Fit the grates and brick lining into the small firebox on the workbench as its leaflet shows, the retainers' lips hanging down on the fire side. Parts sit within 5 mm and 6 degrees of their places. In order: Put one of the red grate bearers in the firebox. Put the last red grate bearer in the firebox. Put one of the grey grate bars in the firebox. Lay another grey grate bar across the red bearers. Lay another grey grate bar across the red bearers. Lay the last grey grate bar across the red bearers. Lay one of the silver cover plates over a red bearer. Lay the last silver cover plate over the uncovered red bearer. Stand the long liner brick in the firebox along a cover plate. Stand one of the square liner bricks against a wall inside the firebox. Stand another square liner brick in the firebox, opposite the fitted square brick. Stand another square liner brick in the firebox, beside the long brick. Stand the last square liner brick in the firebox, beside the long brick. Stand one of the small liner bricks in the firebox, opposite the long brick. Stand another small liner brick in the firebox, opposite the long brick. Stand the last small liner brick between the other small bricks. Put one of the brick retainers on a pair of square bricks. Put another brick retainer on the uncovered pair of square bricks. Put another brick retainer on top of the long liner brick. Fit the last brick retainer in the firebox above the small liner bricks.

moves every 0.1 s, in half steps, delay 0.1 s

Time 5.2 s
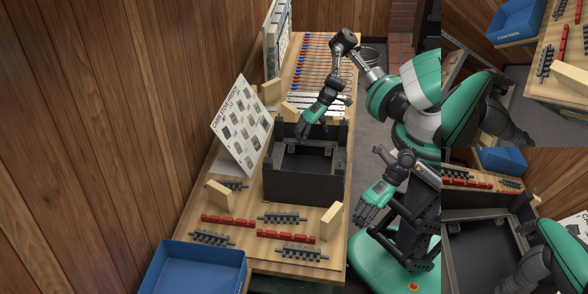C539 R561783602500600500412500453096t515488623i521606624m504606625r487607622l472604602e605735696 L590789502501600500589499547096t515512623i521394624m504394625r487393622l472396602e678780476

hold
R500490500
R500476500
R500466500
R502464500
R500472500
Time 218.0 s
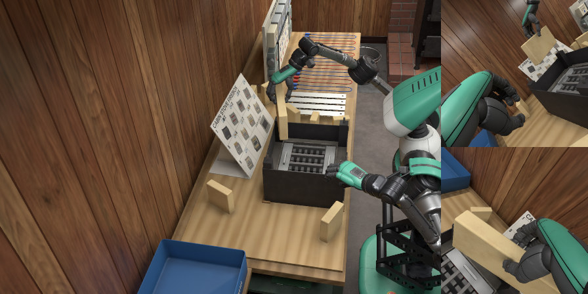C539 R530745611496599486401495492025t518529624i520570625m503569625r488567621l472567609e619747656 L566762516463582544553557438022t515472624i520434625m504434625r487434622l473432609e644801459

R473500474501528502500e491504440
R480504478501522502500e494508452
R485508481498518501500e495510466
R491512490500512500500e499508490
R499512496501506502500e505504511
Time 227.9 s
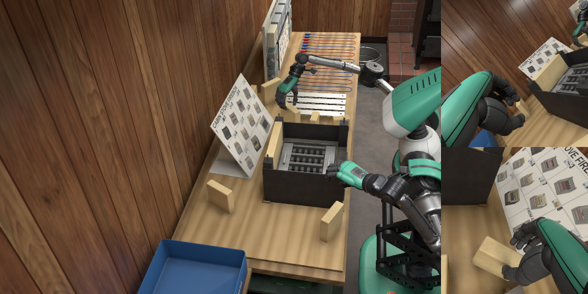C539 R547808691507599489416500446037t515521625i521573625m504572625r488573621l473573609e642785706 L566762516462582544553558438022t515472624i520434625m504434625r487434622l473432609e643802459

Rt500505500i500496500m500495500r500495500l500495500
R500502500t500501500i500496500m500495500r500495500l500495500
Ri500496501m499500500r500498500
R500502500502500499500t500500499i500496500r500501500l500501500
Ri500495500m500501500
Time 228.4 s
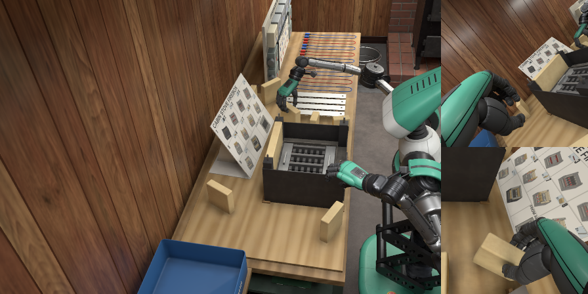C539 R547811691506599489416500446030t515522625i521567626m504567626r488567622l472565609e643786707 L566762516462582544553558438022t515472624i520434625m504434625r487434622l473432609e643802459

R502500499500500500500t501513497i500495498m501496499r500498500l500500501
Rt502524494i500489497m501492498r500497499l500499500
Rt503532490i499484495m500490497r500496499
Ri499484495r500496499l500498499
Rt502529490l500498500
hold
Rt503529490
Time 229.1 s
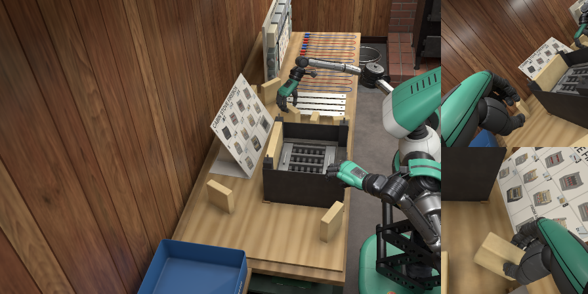C539 R547811691507599490416500445026t515525624i520566626m504567626r487567622l472566609e643786707 L566762516462582544553558438022t515472624i520434625m504434625r487434622l473432609e643802459

hold
R500498500
R500492500e504492499
R500484500e501490498
R500472500e499488496
R500456500e494484493
R503434495501498502500e485476489
R505408488501496502500e480468487
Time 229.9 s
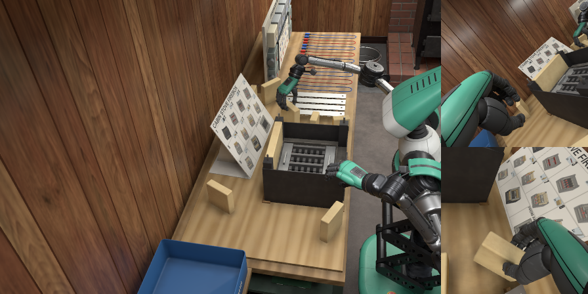C539 R547807691507599490416500446026t516525624i520566626m503566626r487566622l472565609e642784706 L566762516462582544553558438022t515472624i520434625m504434625r487434622l473432609e643802459

R511398472500490500500e478460479
R520400451500484500500e482462480
R528410431500478500500t501529490i500483494r501496499l500498500e489466482
R535422419498474501500e490470484
R538432414498472501500e492476486
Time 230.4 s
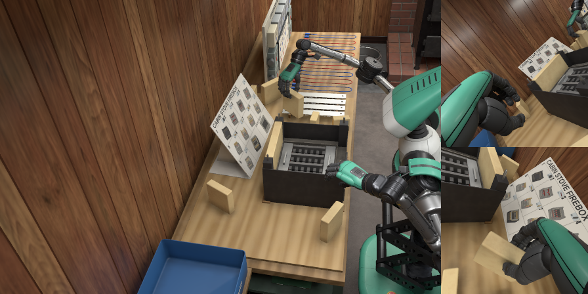C539 R551784682507599491423500436026t516525624i520566626m503566626r487566622l472565609e638775702 L566762516462582544553558438022t515472624i520434625m504434625r487434622l473432609e643801459

R539442411500472500500e490480486
R538442408499472502500e492476486
R541448405498472501500e487478483
R541450405498470501500e487482481
R539448405498470501500t500529490r500497499l501498500e481478476
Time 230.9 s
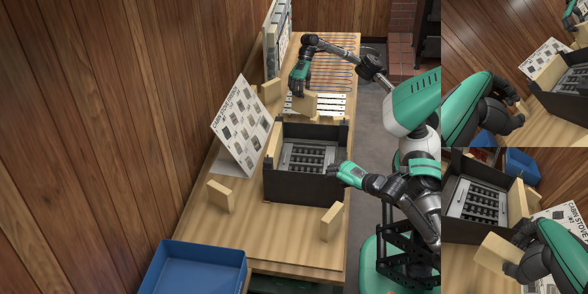C539 R561770659508599492441499419026t516525624i521566625m503566626r488565622l472564609e636770698 L566762516462582544553558438022t515472624i520434625m504434625r487434622l473432609e643802459

R540450407498470499500e480476472
R540450407498472499500e479474468
R538454414498474501500e477476467
R532458424498476501500e477478467
R526464440500480500500e482482470
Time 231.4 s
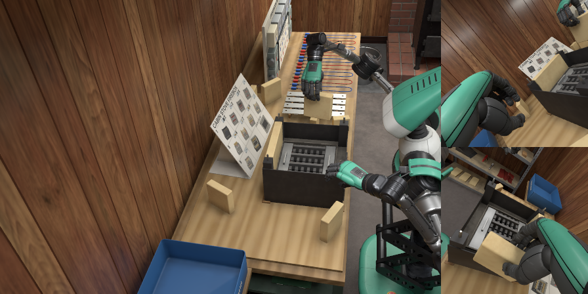C539 R571759635510599494465498406026t516525624i521566625m503566626r488565621l473564610e630763691 L566762516462582544553558438022t515472624i520434625m504434625r487434622l473432609e643802459

R520472456500486500500e488486476
R510484477e495492487
Rt499529490e499498498
hold
R502494501
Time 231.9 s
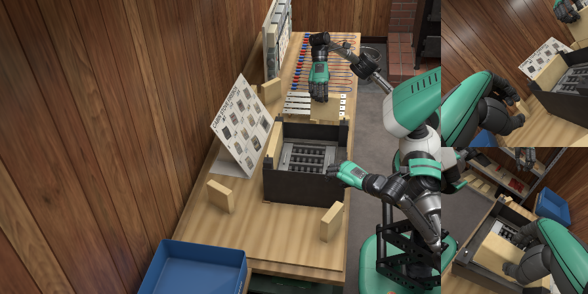C539 R575754625511599495475498403026t516525625i521566625m503566626r488565621l473564610e627760686 L566762516462582544553558438022t515472624i520434625m504434625r487434622l473432609e643802459

R502494499500498500500
R499502498501494498500
R498512499501490496500
R496514499503490497500
R498510499503492497500
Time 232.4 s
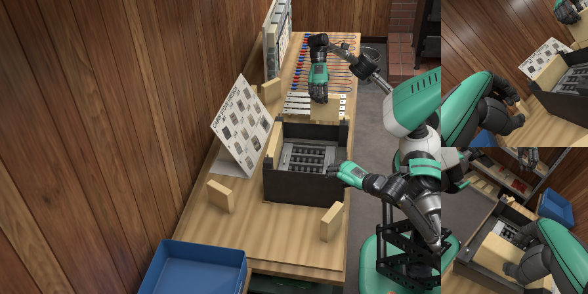C539 R575756625513599496479498402026t516525625i521566625m503566626r488565621l473564610e626761686 L566762516462582544553558438022t515472624i520434625m504434625r487434622l473432609e643802459

R499512498
R502516499
R502526499
R502536499e509520520
R502550499e513524526
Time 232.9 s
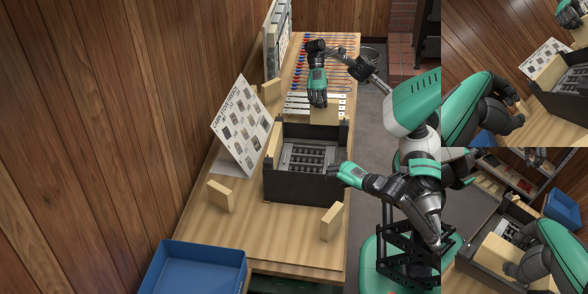C539 R574762625514599498482500402026t516525625i521566625m503566626r488565621l473564610e625764687 L566762516462582544553558438022t515472624i520434625m504434625r487434622l473432609e643802459

R502558499e516530529
R506560500t498529490m501491496l500498499e513530528
R509556502e517526527
R509544502
R507532502
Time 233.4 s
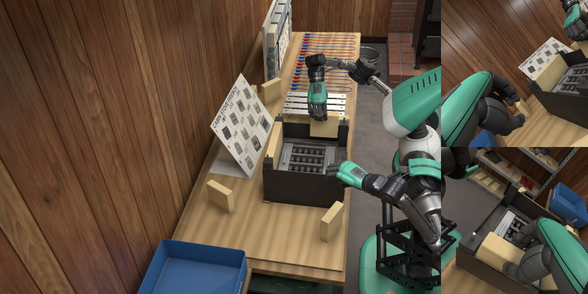C539 R575778625514599497482500402026t515525625i521566625m504566625r488565621l472564609e628771694 L566762516462582544553558438022t515472624i520434625m504434625r487434622l473432609e643802459

R504522501
R502516499
R502512499
R502510501
R502508501
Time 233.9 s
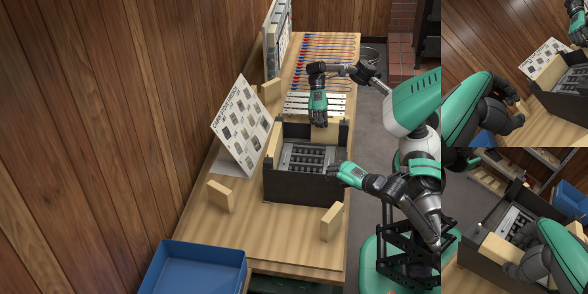C539 R576786625514599497482500402026t515525625i521566625m504566625r488565621l472564609e630775696 L566762516462582544553558438022t515472624i520434625m504434625r487434622l473432609e643802459

R502504499
R500500500
hold
hold
hold
R502498501t498515497i500492498m500496499r500499500l500499500 L500504506494498493500t500506500i501494500m500494500r500494500l500494500
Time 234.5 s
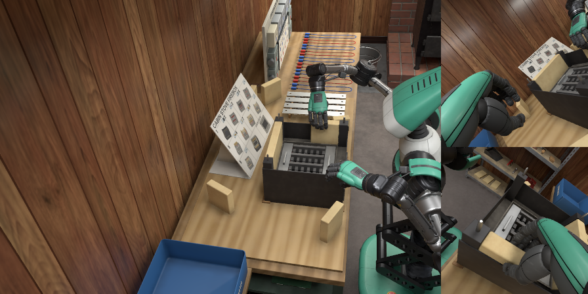C539 R576787625514599497482500402026t515525625i521566625m504566625r488565621l472564609e630776697 L566762516462582544553558438022t515472624i520434625m504434625r487434622l473432609e643802459

R502494501t499500500i500500501m500499500r500500501l499500500 L498512515488496485500t500512500i501489500m500489500r500489500l500488500
R501480502t500499500i500501500m500501500r500501500l500501500 L498518525481494476500t500512500i500489500m500489500r500489500l500488500
R503462503t500499500i500501500m500502500r500502500l500502500 L497526530478494471500
R511450518497508503500t500499499i500502499m500502499r500502499l500503500 L498542532476492465500
R520450538491518504500t500497499i500502499m500502499r500503500l500503500 L495560530476492463500
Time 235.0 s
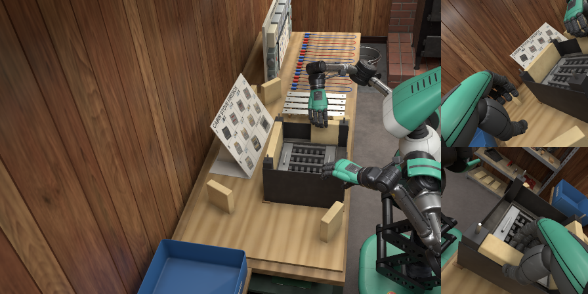C539 R576784625514599497482500402030t515523625i521568626m504568626r488567622l472565609e630774696 L566766520475591532563541434045t515483624i521423625m504423625r487423622l473420609e636797459

R534460561486528508500t500494500i500507500m500507500r500508500l500512500e572508545 L496576526477492467500
R543470578482534511500t500496500m500506500e597520555 L497588519480494472500
R548476583483536513500e611530554 L499588511486494477500
R548478583483536513500 L499580504489496482500
R548478581485536514500t500501500 L499564502493498487500
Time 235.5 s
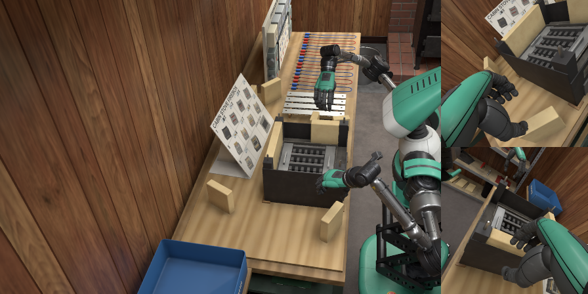C539 R584774641503598482459485410042t515518624i521575626m504574625r487575622l472577609e649778707 L566787525501599513575508434047t515484624i521422625m504422625r487422622l473419609e632795460

R548480581485538514500 L501548502494498491500
R548480583486538516500 L500524500
R548480583488538516500
R548480581488536518500
R547480579490536519500
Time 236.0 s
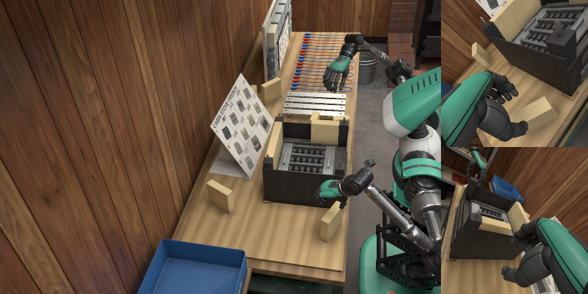C539 R596769662481594471434466433041t515519624i521575626m504575625r487575622l472577609e678788712 L566798525508599509576500435047t515484624i521422625m504422625r487422622l473419609e635795460

R549482578492536518500
R549482578492536518500e572542481
R544482573494534518500
R539484564496532517500
R530488550497524513500
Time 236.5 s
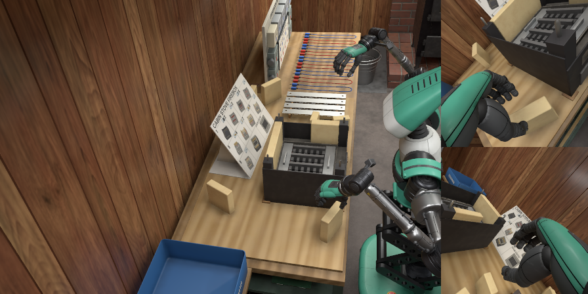C539 R607764682456586475424449460041t515519624i521575626m504575625r487575622l472577609e699799707 L566797525508599509576500435047t515484624i521422625m504422625r487422622l473419609e634795460

R522492536498518509500
R511494520499510504500
R503498505
hold
hold
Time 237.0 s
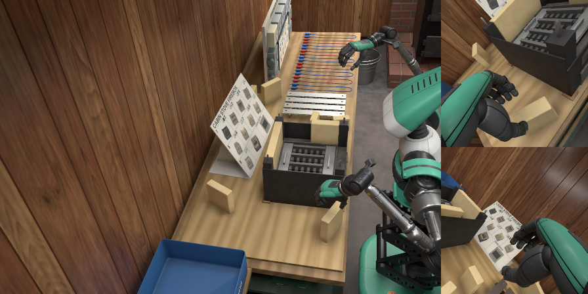C539 R612761691446582480423442472041t515519624i521575626m504575625r487575622l472577609e705803704 L566797525508599509576500435047t515484624i521422625m504422625r487422622l473419609e634795460

L499524496t500496500i500502500m500502500r500503500l500502500
L498548494500498500500t500494500i500504500m500504500r500506500l500504500
L498558494i500504500m500504500e534512497
L499554498t500495500i500504500m500504500r500506500l499504500
L500540500t500496500i500504500m500504500r500506500l499504500
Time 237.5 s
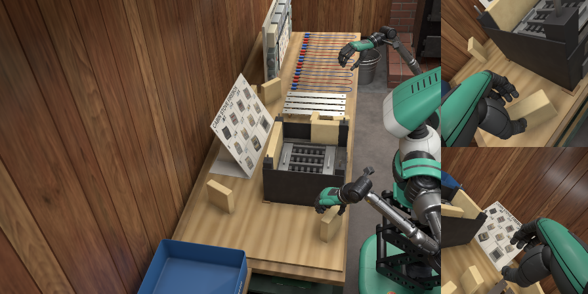C539 R612761691446582480423443471041t515519624i521575626m504575625r487575622l472577609e705803704 L566807524508599509577500436038t515479624i521426625m504426625r487427622l473423609e639796459

L500526500t500496500i500504500m500504500r500506500l500504500
Lt500496500i500504500m500504500r500501499l500505500
Lt500496500i500504500m500504500l500505500
Lt500501500i500504500m500504500l500505500
Lt501490497i500504499m500502499r501502500l500504500
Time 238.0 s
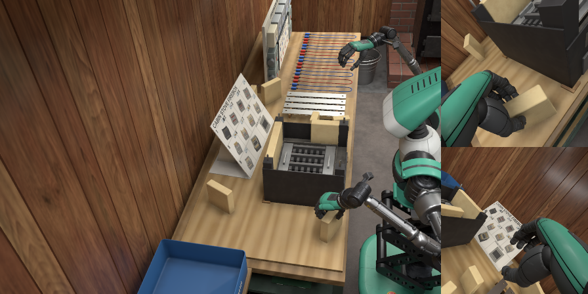C539 R612762691446582480423443471041t515519624i521575626m504575625r487575622l472577609e705803704 L565812524508599509577500436029t515475625i521431625m504431625r487430621l472430609e643797459

Lt502479493i500509497m501504498r501502500
Lt503469489i500513496m501506497r501503499
Lt503472490r500504499l500503499
Li499514496m500508498
hold
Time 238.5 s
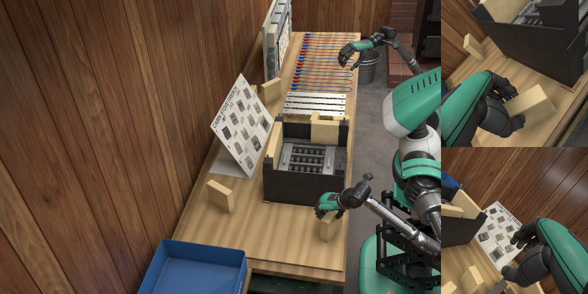C539 R612762691446582480423443471041t515519624i521575626m504575625r487575622l472577609e705803704 L565812524508599509576500436027t515473624i521432625m504431625r488431621l472432609e643797459

Ll501502500
Li500514496
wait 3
L500492500
L500484500
L500472500
L502458499
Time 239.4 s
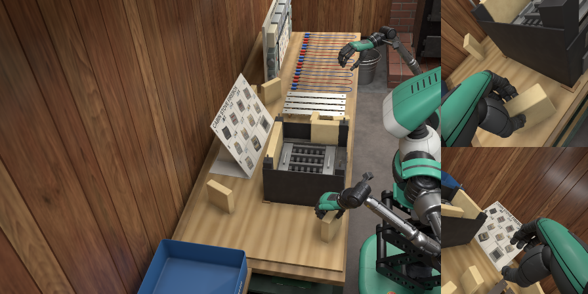C539 R611762691446582480423443471041t515519624i521575626m504575625r487575622l472577609e705803704 L565811524508599509577500436026t516473624i521431625m504432625r487432621l473433609e642797459

L502430499t500473491i500515496r500504499
L501408502
L501394502
L501386502502504499500
L501380504500510500500
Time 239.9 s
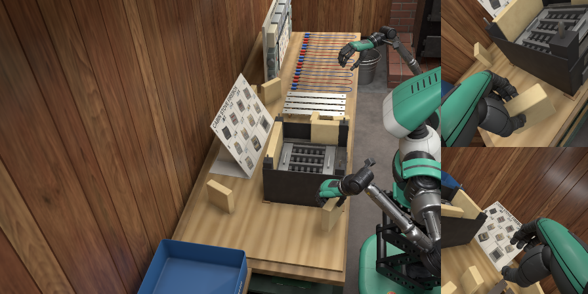C539 R611761691446582480423443471041t515519624i521575626m504575625r487575622l472577609e705803704 L565793524508599509577500436026t516473624i521431625m504432625r487432621l473433609e632794460

L500380508500514500500
L500384515500520500500e404460544
L498388523500528500500
L495396536500536500500
L492410550500542500500
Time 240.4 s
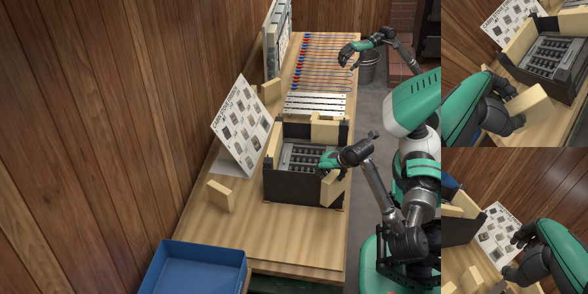C539 R611762690446582480423443471041t515519624i521575626m504575625r487575622l472577609e705803704 L565764527509599509566501425026t516473624i521431625m504432625r487432621l473433609e607785469

L489434561501548502500
L489456569501554502500
L489474571502556501500t499473490r501504499e461462558
L489484571502556499500e469464556
L489488569502554499500
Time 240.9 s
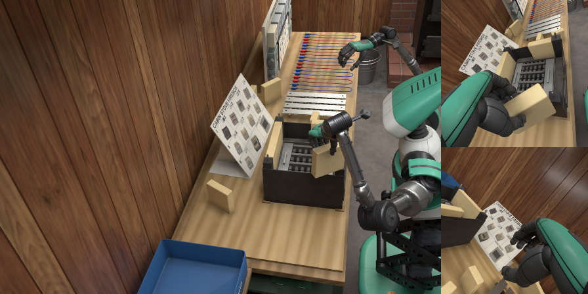C539 R611762691446582480423443471041t515519624i521575626m504575625r487575622l472577609e705803704 L562749542512599505526502404026t516473624i521431625m504432625r487432621l473433609e591773487

L489492571502554501500e466476567
R502500501 L490502567501550502500e476480558
L492512556500542500500e483484546
L496526532500526500500e490504517
L499534513502512499500e494520493
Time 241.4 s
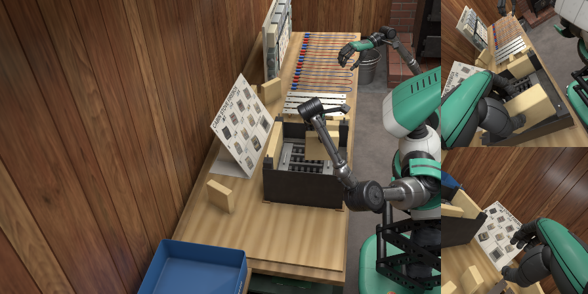C539 R611762691446582480423443471041t515519624i521575626m504575625r487575622l472577609e705803704 L559749560513599500480502402026t516473624i521431625m504432625r488432621l473433609e583767502

L502522499e499516488
L503504497
Lt498474491m500508497
hold
hold
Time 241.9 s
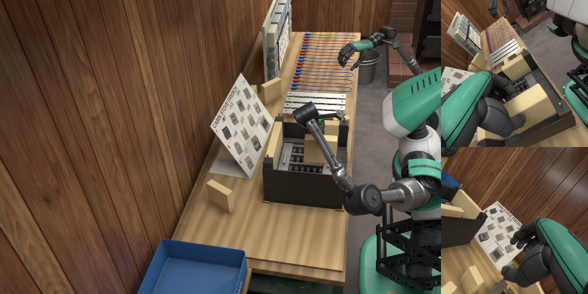C539 R612762691446582480423443471041t515519624i521575626m504575625r487575622l472577609e705803704 L559755561513599500475503403026t516473624i521431625m504432625r488432621l473433609e582770500

hold
L501494498
L501494498
hold
hold
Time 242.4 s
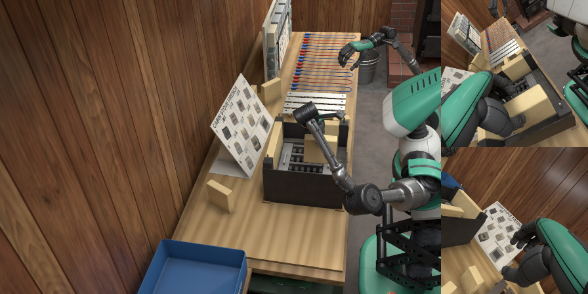C539 R611762691446582480423443471041t515519624i521575626m504575625r487575622l472577609e705803704 L559755561513599500475503403027t515473624i521432625m504432625r488432621l473433609e583770500

L499502504498502501500
L498510507496506499500
L496512507494506500500
L496508507496504499500
L499510504
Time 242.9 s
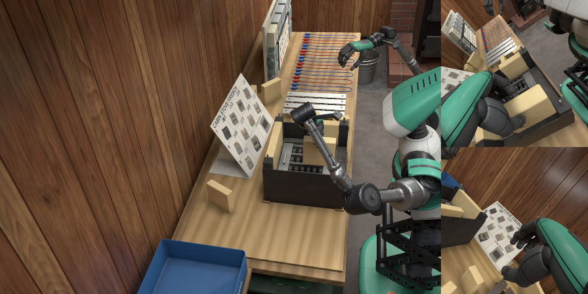C539 R611762691446582480423443471041t515519624i521575626m504575625r487575622l472577609e705803704 L558758562513599496472500404027t515473624i521432625m504432625r488432621l473433609e582770501

L502514501
L502524499
L502536499
L502552499
L502560499e508534467
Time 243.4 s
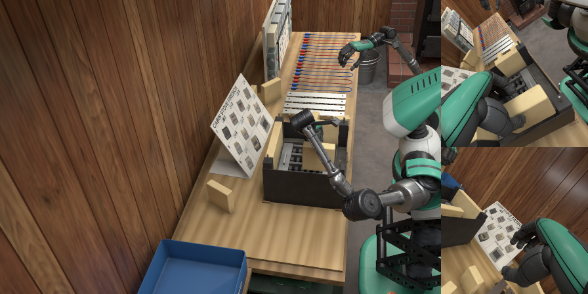C539 R612762691446582480423443471041t515519624i521575626m504575625r487575622l472577609e705803704 L558766562513599496471500404027t515473624i521432625m504432625r488432621l473433609e581775499

L503560497e514530465
L507554494
L507542494
L505532497
L504522499
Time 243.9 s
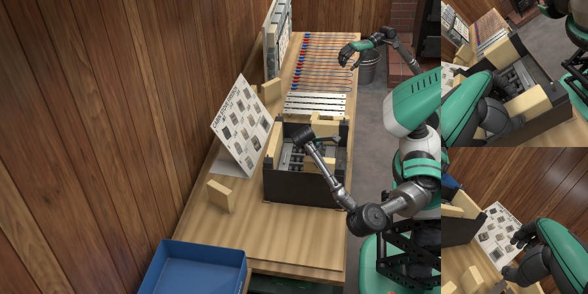C539 R612762691446582480423443471041t515519624i521575626m504575625r487575622l472577609e705803704 L559782561513599496471500404027t515473624i521432625m504432625r488432621l473433609e584783491

L502516499
L502512499
L502508499
L502506499
L502504499t500473490l499501500
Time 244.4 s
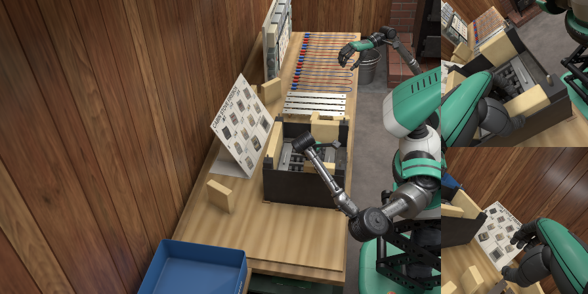C539 R612762691446582480423443471041t515519624i521575626m504575625r487575622l472577609e705803704 L559787561513599496471500404027t515473624i521432625m504432625r488432621l473433609e585786488

hold
hold
L502500499t499486496i500507498m501504498r500502500
L502494499t500501500i500501500m500501500r500501500l501500500
L502478499i500499500m500499500r500499500l501499500
L502460499500498500500t500501500i500498500m500498500r500498500l500498500
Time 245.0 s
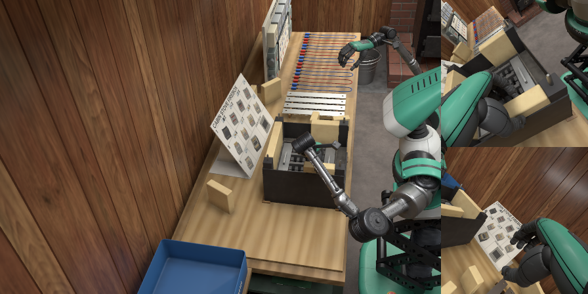C539 R612762691446582480423443471041t515519624i521575626m504575625r487575622l472577609e705803704 L559787561514599496471500404029t515475625i521431625m504431625r488432622l473433609e585786488

L498444499500488500500t500501500i500498500m500497500r500497500l500497500
L491438498500474500500t500503500i500497500m500497500r500497500l500496500
L484446496500460500500t500509500i500492500m500492500r500492500l500490500e509472496
L478460495500448500500l500490500e517476487
L475474492500444500500r500494500e520484480
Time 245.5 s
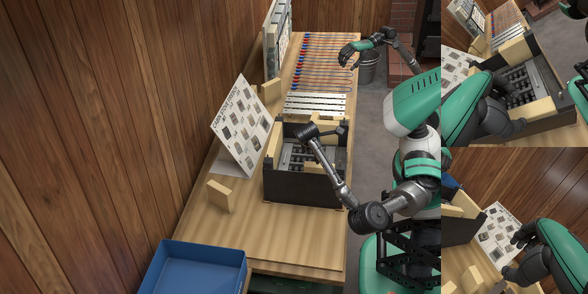C539 R612762691446582480423443471041t515519624i521575626m504575625r487575622l472577609e705803704 L556773561514599500499500400044t515482625i521423625m504423625r487424622l473422609e586779489

L473482492501442502500
L474486494501442502500r500499500
L476490494500442500500
L476494494500444500500
L473494492501444502500
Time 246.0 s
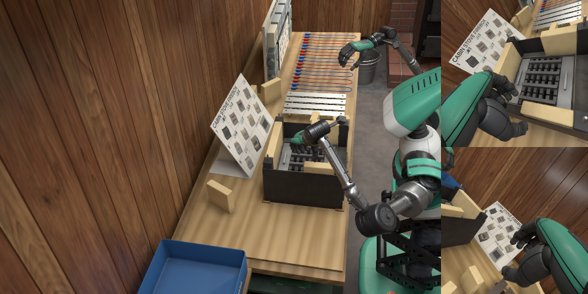C539 R612762691446582480423443471041t515519624i521575626m504575625r487575622l472577609e705803704 L549769559513599507549500413048t515485624i521422625m504422625r487421622l473420609e590778485

L473496492501442502500
L474498494501442502500e513486493
L474498496500442500500
L476498494498444501500
L476500494498444501500
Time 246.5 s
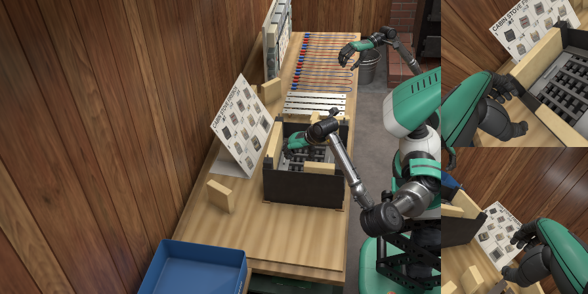C539 R612762691446582480423443471041t515519624i521575626m504575625r487575622l472577609e705803704 L542769558508599512584500446048t515485624i521422625m504422625r487421622l473420609e593776483

L474500494500442500500
L474498496501442502500
L474498496499444502500
L474500496498444501500e491476523
L474500496500442500500e491474527
